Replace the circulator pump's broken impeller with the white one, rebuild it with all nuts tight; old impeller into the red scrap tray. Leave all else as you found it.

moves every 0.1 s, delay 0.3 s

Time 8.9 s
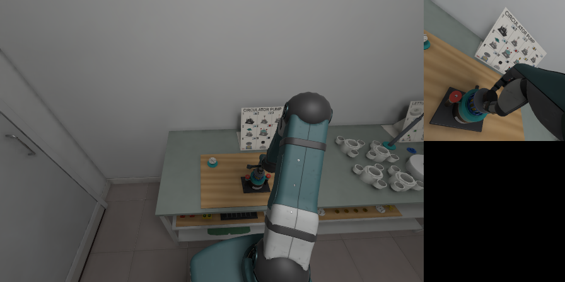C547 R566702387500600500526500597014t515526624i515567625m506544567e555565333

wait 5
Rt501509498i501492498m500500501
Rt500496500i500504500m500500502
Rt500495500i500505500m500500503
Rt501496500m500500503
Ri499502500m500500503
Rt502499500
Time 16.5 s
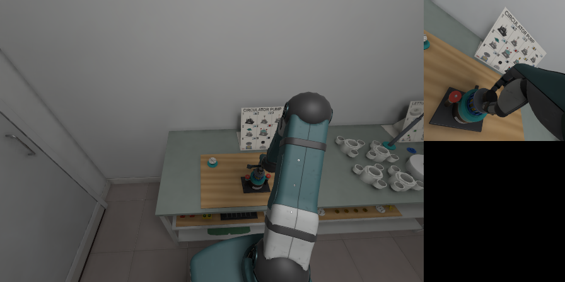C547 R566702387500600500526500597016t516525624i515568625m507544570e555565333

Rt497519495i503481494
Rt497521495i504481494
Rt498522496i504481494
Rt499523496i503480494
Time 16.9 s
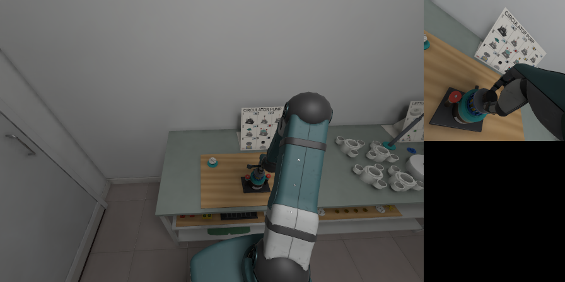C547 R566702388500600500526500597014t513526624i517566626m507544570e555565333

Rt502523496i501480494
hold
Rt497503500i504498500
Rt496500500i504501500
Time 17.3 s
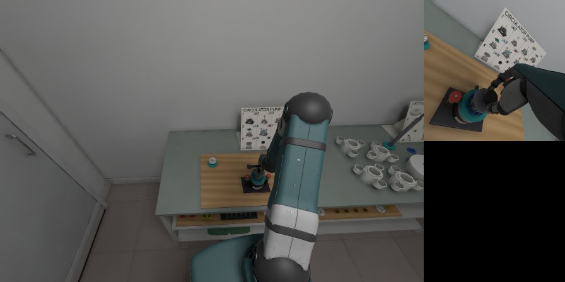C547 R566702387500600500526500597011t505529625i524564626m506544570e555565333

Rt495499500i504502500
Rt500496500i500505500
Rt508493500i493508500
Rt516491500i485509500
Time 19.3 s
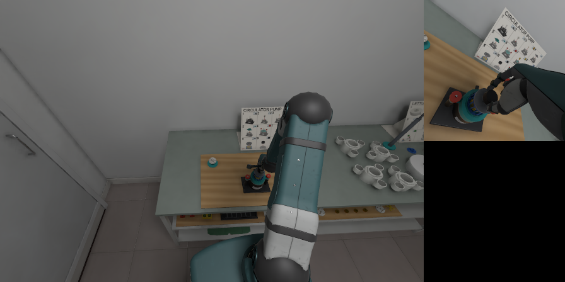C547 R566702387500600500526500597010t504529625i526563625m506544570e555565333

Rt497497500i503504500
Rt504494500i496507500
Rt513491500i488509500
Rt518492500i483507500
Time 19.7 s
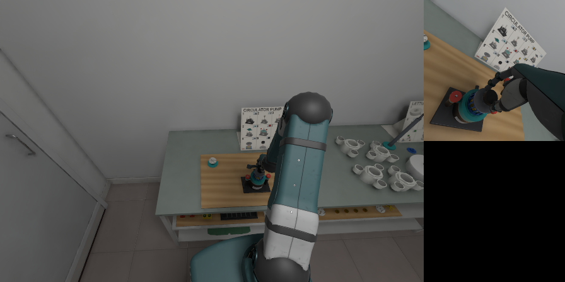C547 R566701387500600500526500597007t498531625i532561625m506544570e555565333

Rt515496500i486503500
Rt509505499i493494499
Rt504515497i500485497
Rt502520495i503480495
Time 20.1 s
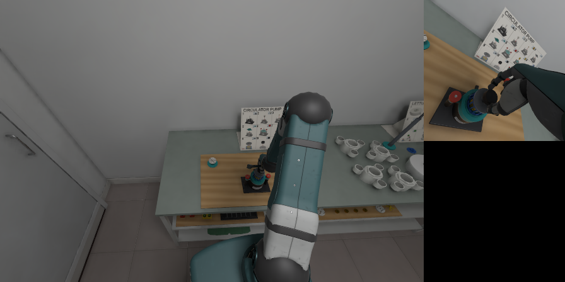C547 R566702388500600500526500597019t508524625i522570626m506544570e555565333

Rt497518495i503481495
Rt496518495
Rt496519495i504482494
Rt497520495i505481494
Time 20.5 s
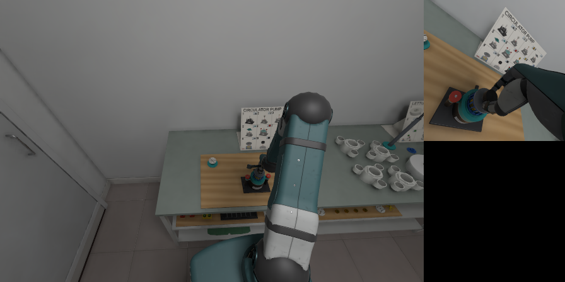C547 R566702387500600500526500597015t516526624i515567625m507544570e555565333

Rt498521495i505481494
Rt498522496i503480494
Rt500523496i501480494
Rt502523496i499480494
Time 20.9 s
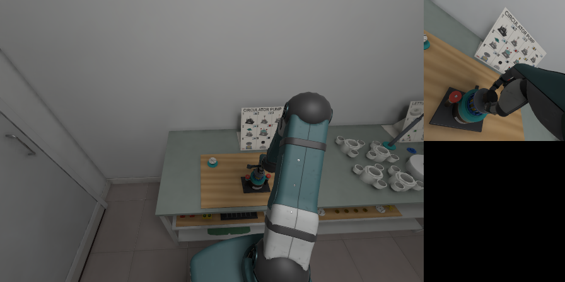C547 R566702387500600500526500597014t510526624i520566625m507544570e555565333

Rt504523496i497481494
Rt496503500i504498500
Rt495500500i505501500
Rt496498500i504502500
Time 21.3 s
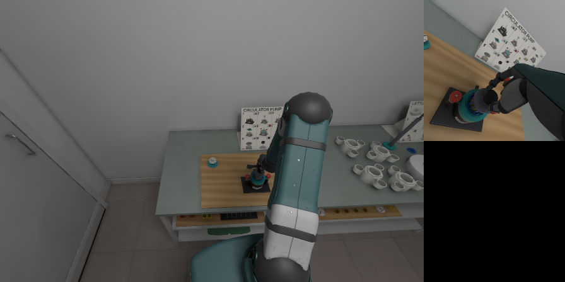C547 R566702387500600500526500597008t502530625i528561625m506544570e555565333

Rt501496500i499505500
Rt509492500i491508500
Rt517491500i484509500
Rt517493500i484506500
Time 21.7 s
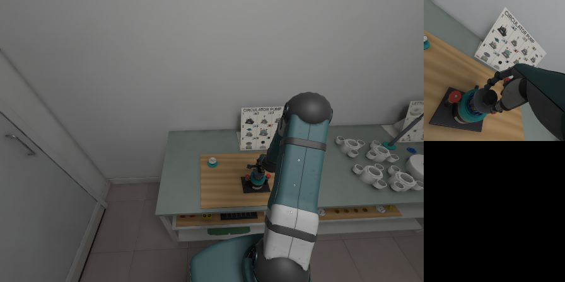C547 R566702387500600500526500597008t497530625i533562626m506544570e555565333

Rt511501499i490498499
Rt505512498i497488498
Rt502519496i502481496
Rt497519495i503481495
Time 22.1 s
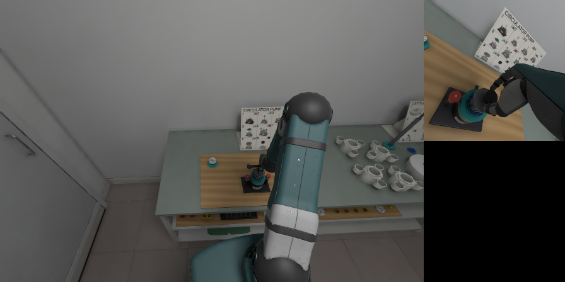C547 R566702387500600500526500597021t514522625i517571626m506544570e555565333

hold
Rt497518495i503482494
Rt497519495i504482494
Rt497520495i504481494
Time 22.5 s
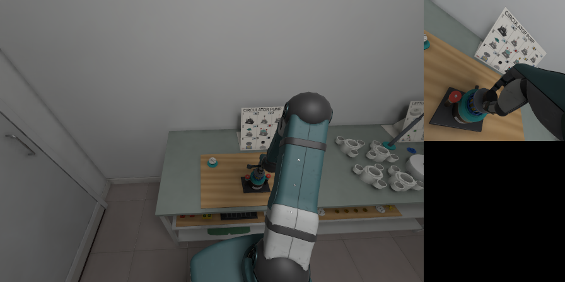C547 R566702387500600500526500597015t515526624i516566625m507544570e555565333

Rt498522496i504481494
Rt499523496i503481494
Rt501523496i502480494
R500500500t503523496i499480494
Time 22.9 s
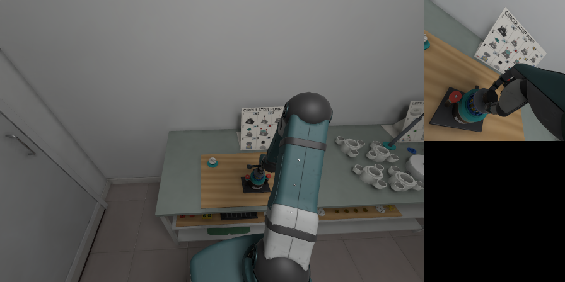C547 R566702387500600500526500597013t509526624i520565625m506544570e555565333

Rt496504500i504497500
Rt495500500i503500500
Rt496498500i504503500
Rt499497500i501504500
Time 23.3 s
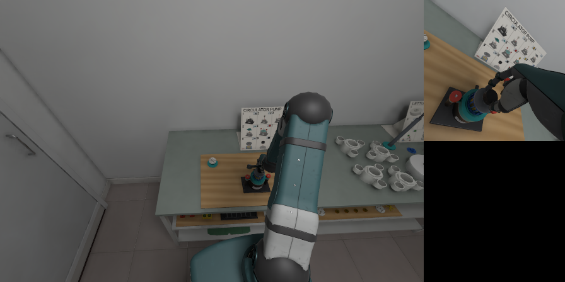C547 R566702387500600500526500597005t501532624i530560625m506544570e555565333

Rt506493500i494508500
Rt514491500i486509500
Rt518492500i483507500
Rt514498500i488501500
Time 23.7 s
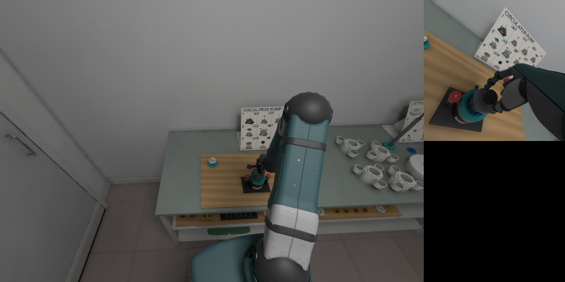C547 R566702387500600500526500597009t497530624i533563625m506544570e555565333

Rt508507499i495492499
Rt503517497i501483497
Rt501520495i502481495
Rt497517495i503482495
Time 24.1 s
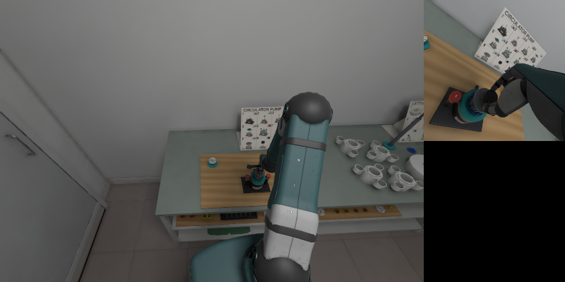C547 R566702387500600500526500597020t515523625i516570625m507544570e555565333

Rt496518495i503482494
Rt496518495
Rt497519495i504481494
Rt497521495i504481494
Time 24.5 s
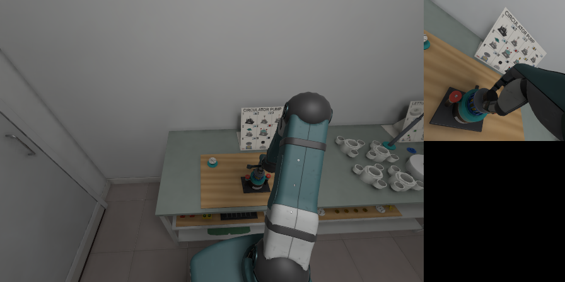C547 R566702387500600500526500597014t515526624i516567625m507544570e555565333

Rt498522496i504480494
Rt500522496
Rt502522496i499480494
Rt505522497i497481494
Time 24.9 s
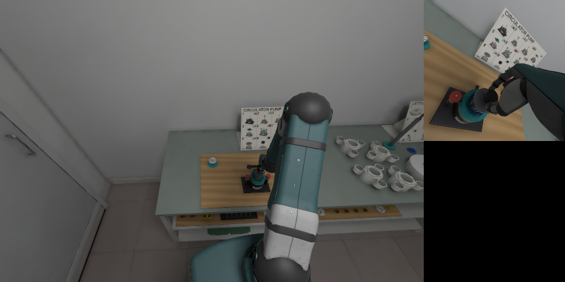C547 R566702387500600500526500597012t508527624i522565625m506544570e555565333

Rt495503500i504498500
Rt495499500i505502500
Rt497497500i503503500
Rt503494500i498506500
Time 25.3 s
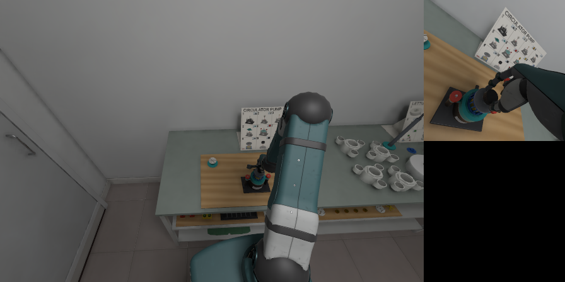C547 R566702387500600500526500597005t500532624i530560625m506544570e555565333

Rt511491500i489509500
Rt517492500i483508500
Rt516495500i485504500
Rt510503499i492496499
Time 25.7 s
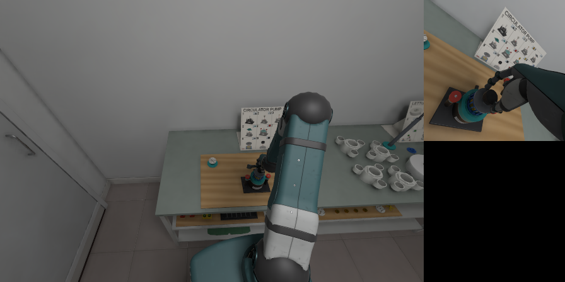C547 R566702387500600500526500597011t499528625i531564625m506544570e555565333

Rt505513497i499487497
Rt502519496i502481496
Rt497518496i503481496
Ri503482495
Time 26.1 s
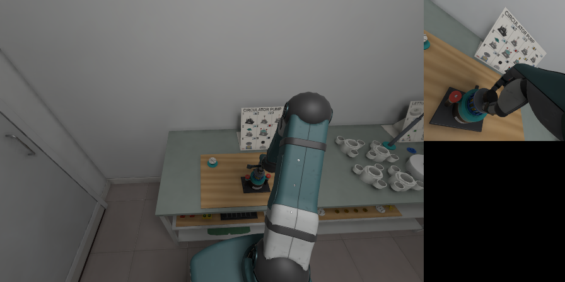C547 R566702387500600500526500597017t516524624i515569625m507544570e555565333

Rt496518495
Rt497519495i504481494
Rt497520495i504481494
Rt498522496i505481494
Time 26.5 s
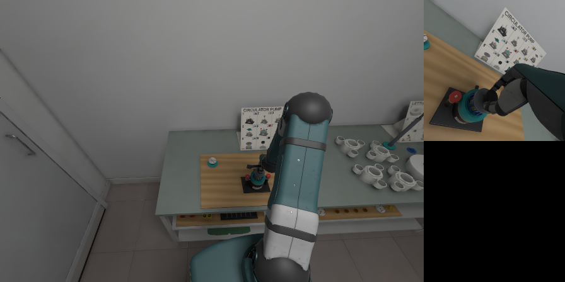C547 R566702387500600500526500597014t514526625i516566626m507544570e555565333

Rt499522496i503480494
Rt501523496i501480494
Ri497480494
Rt496503500i503498500
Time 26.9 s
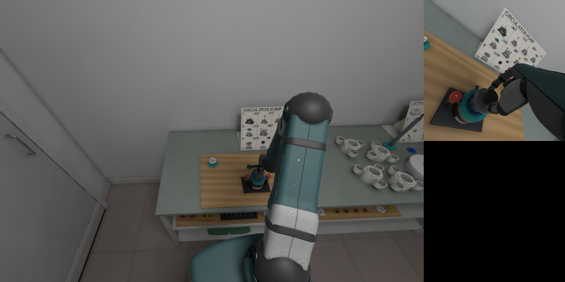C547 R566702387500600500526500597011t506528625i524564626m506544570e555565333

Rt496500500i504501500
Rt496498500i505502500
Rt500496500i500505500
Rt508492500i493508500
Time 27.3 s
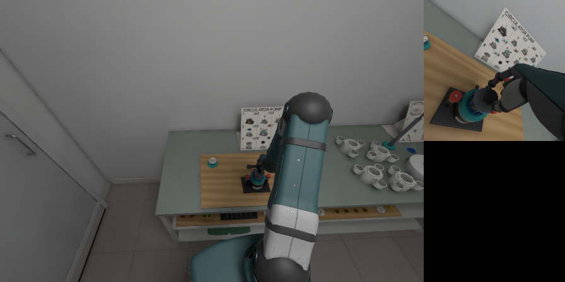C547 R566702387500600500526500597006t499532624i530560626m506544570e555565333

Rt516491500i485509500
Rt518493500i483506500
Rt513499499i489500499
Rt506509498i496490498
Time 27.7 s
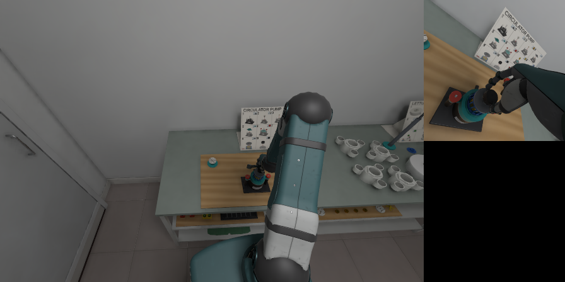C547 R566702387500600500526500597014t501527625i529567626m506544570e555565333

Rt502518496i501482496
Rt501519496i503481496
Rt496517496i503482495
Rt496518496i504482495
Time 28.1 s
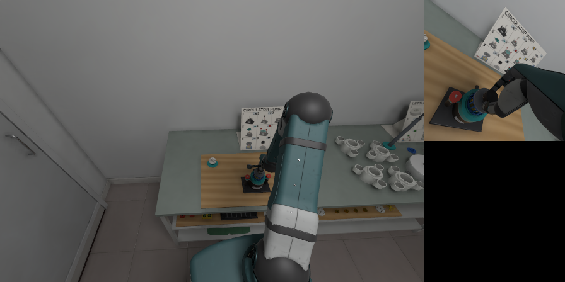C547 R566702387500600500526500597016t517525624i515568625m507544570e555565333

Rt496518495i504481494
Rt496520495i504481494
Rt498521496i504480494
Rt499522496
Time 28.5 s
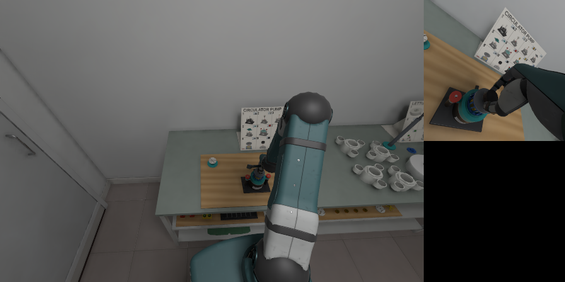C547 R566702387500600500526500597014t513526624i517567626m507544570e555565333

Rt501522496i501480494
Rt503522497i498480494
Rt505521497
Rt496501500i504499500
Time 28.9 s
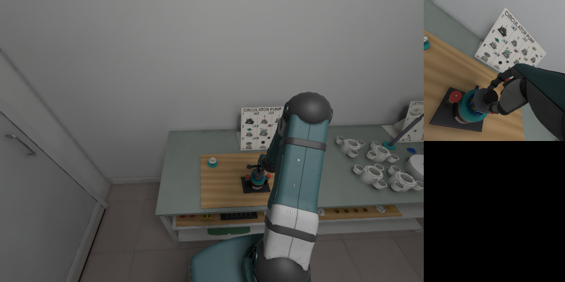C547 R566702387500600500526500597010t505529624i525563625m506544570e555565333

Rt495498500i505502500
Rt497496500i503504500
Rt504494500i496507500
Rt513492500i488509500
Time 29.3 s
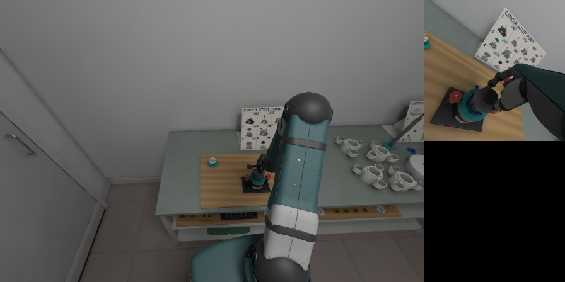C547 R566701387500600500526500597005t499532624i531560626m506544570e555565333

Rt518492500i483508500
Rt515496499i486503499
Rt509505499i493494499
Rt504515497i500485497
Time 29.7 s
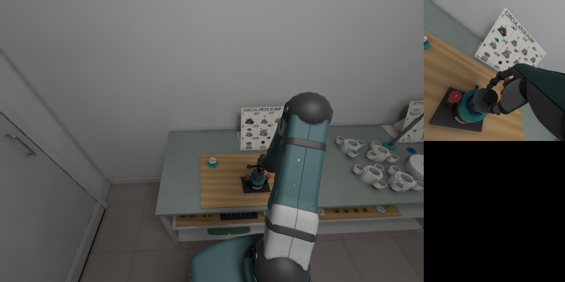C547 R566702387500600500526500597016t505525625i525568626m506544570e555565333

Rt501519496i502481496
Rt497517495i503481495
Rt496517496
Rt496518495i504481494
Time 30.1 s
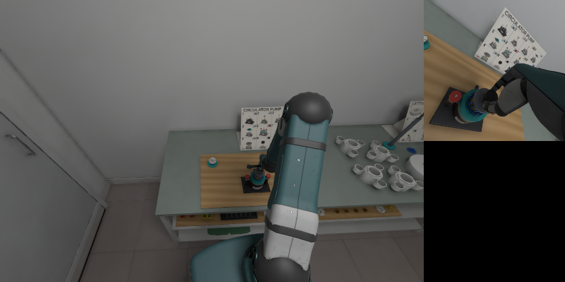C547 R566702387500600500526500597015t516526624i515567625m507544570e555565333

Rt497519495i504481494
Rt498521495i505481494
Rt499522496i504480494
Rt500522496i502480494
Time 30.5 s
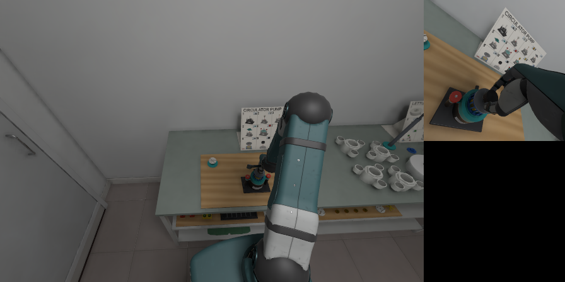C547 R566702387500600500526500597014t512526624i517566625m507544570e555565333

Rt502522497i499480494
Rt504522497i497481494
Rt496503500i504498500
Rt495499500i505501500
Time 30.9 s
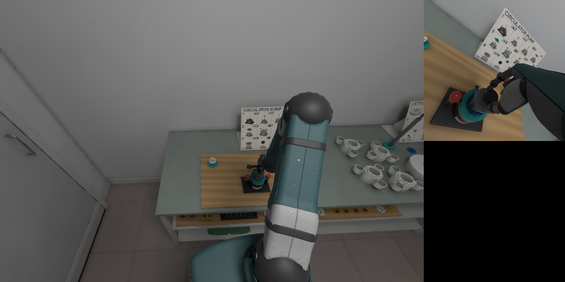C547 R566702387500600500526500597009t503530624i526563625m506544570e555565333

Ri504503500
Rt501495500i499505500
Rt510492500i491508500
Rt517491500i484508500
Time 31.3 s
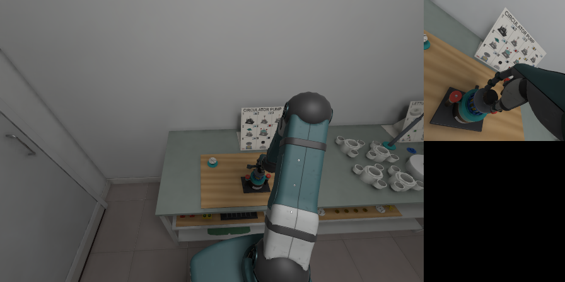C547 R566702387500600500526500597007t497531625i532561625m506544570e555565333

Rt517493499i484506500
Rt511501499i490498500
Rt505511498i497489498
Rt502519496i502481496
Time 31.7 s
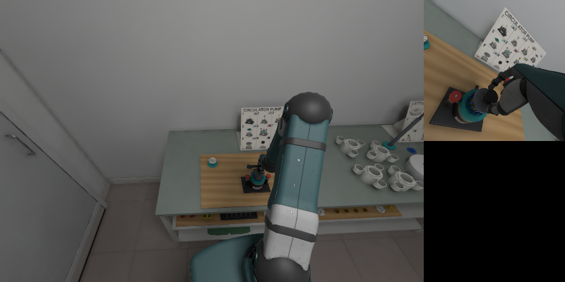C547 R566702387500600500526500597019t509524625i521570626m506544570e555565333

Rt497518496i503480495
hold
Rt496518495i504481494
Rt497519495i505481494
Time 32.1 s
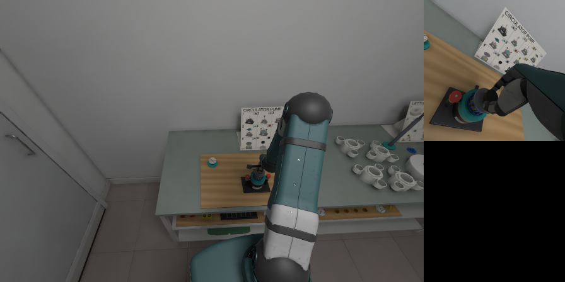C547 R566702387500600500526500597015t516526624i515567625m507544570e555565333

Rt497520495i505481493
Rt498521496i504480494
Rt500522496i503480494
Rt502523496i501480494
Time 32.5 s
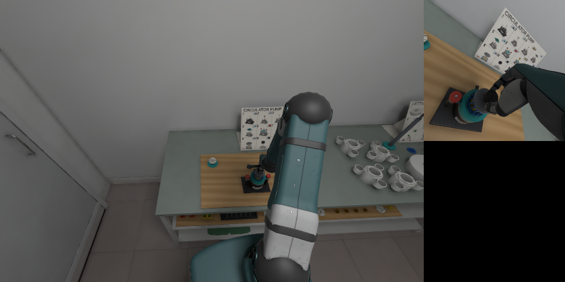C547 R566702387500600500526500597014t510526624i518566626m507544570e555565333

Rt504522497i498480494
Rt508516499i496485496
Rt505509500i498491497
Rt498501500i502499499
